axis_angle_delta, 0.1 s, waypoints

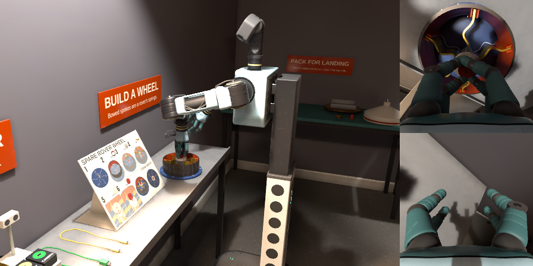R 465 -291 166, 66 -10 -74, 44 -75 49, 69, tips 19 -43 131, 19 43 131, -19 43 131, -19 -43 131. L 409 -7 93, 0 1 -100, 61 -79 0, 0, tips 22 -4 126, 19 -10 130, -19 -2 129, -19 9 130. Base. Camera -266 1591 762, 32 -90 -30, -94 -34 2

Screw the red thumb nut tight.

right position: 0.0 0.1 0.0; rotation: 0.10 0.22 0.97 0.3; gripper: 6.9; thumb: 0.0 0.0 0.0; index: 0.0 -0.1 0.0; middle: 0.0 0.0 0.0; ring: 0.0 0.0 0.0
left position: 0.1 0.0 0.1; rotation: 0.08 0.06 -0.99 0.3; gripper: 2.0; thumb: -0.2 2.1 0.5; index: 0.0 -1.2 0.1; middle: 0.0 -1.9 0.2; ring: 0.0 1.2 0.1
base: 0.0 0.0 0.0
